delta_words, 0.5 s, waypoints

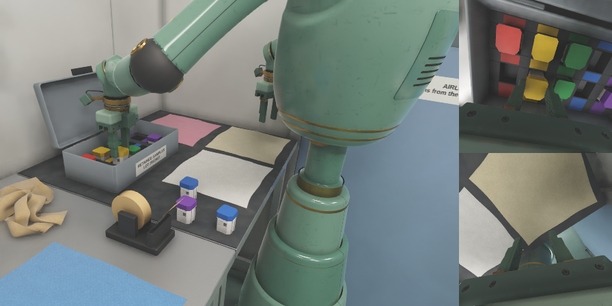R 158 324 1006, 0 100 0, 72 0 69, 49. L -269 384 791, 0 100 0, 37 0 93, 35. Base. Camera 455, 4 42 91, 100 -9 0

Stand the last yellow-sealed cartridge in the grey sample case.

R right 0 tipaway 0 L down 13 away 1 tipaway 0 close 6 B500500500
